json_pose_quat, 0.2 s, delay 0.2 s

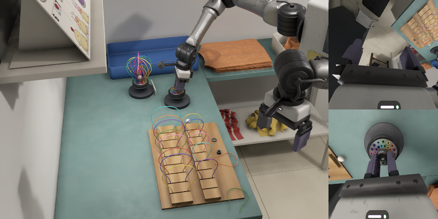R 305 -597 909, 18 -10 -98, -48 -88 0, 20. L 620 213 1328, 0 0 -100, 0 -100 0, 94. Base. Camera 1278 666 1976, -46 -65 -60, -80 59 -3
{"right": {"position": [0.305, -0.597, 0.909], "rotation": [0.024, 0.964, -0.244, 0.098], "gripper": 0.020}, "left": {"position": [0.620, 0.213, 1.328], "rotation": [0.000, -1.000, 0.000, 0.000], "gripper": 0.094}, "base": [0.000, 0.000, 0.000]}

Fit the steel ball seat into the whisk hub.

{"right": {"position": [0.304, -0.596, 0.903], "gripper": 0.006}}
